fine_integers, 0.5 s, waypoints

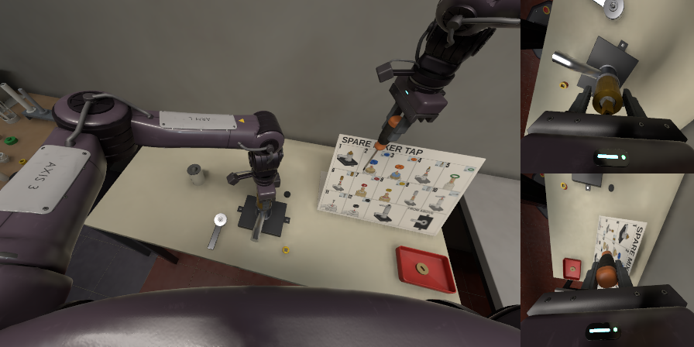R 501 -323 382, 0 0 -100, 100 2 0, 29. L 445 -13 142, 0 0 -100, 99 16 0, 58. Base. Head 0 55. Camera 129 -2 736, 57 0 -82, 0 -100 0
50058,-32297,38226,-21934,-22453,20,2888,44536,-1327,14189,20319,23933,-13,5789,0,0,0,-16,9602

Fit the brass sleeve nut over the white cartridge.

50069,-32321,38284,-21860,-22519,-59,0,44463,-1416,14144,8923,30113,33,1789,-4,-34,-4,-13,9600
